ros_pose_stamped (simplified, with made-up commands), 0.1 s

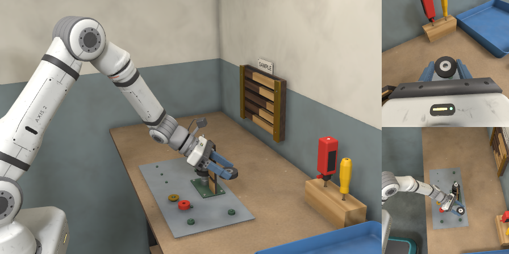R 632 247 966, 79 -23 -57, -28 -96 0, 55. Base. Camera 424 -828 1520, 9 93 -35, 99 -12 -5
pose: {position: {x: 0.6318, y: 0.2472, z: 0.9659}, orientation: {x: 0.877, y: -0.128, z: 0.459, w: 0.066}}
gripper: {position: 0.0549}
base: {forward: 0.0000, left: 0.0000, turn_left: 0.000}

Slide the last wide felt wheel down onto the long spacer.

pose: {position: {x: 0.6255, y: 0.2729, z: 1.0116}, orientation: {x: 0.876, y: -0.135, z: 0.458, w: 0.070}}
gripper: {position: 0.0450}
base: {forward: 0.0002, left: 0.0000, turn_left: 0.000}
